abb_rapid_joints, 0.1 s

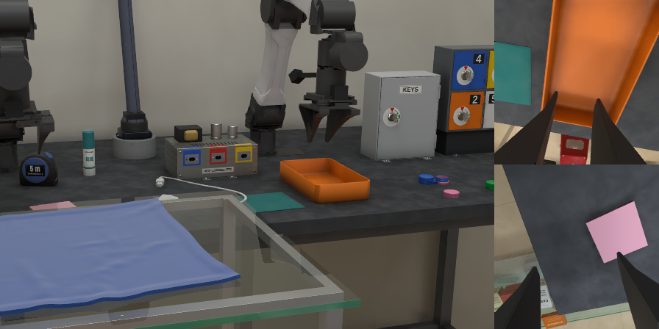R joints 0 30 68 87 88 1, 397 -294 921, -9 4 -100, 3 100 3, 75. L joints 0 20 82 75 88 0, 394 293 913, 5 -4 -100, 0 100 -4, 36. Camera 1872 -383 1263, -91 32 -25, 33 94 2
T_ROB_R: MoveAbsJ [-0.1,29.9,67.8,87.3,88.0,1.2], vmax, fine, tool0;
T_ROB_R: g_MoveTo 75.0;
T_ROB_L: MoveAbsJ [0.0,20.5,81.8,74.6,87.8,0.0], vmax, fine, tool0;
T_ROB_L: g_MoveTo 36.0;

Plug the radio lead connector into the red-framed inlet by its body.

T_ROB_L: MoveAbsJ [3.2,18.7,84.5,73.1,87.9,-4.1], vmax, fine, tool0;
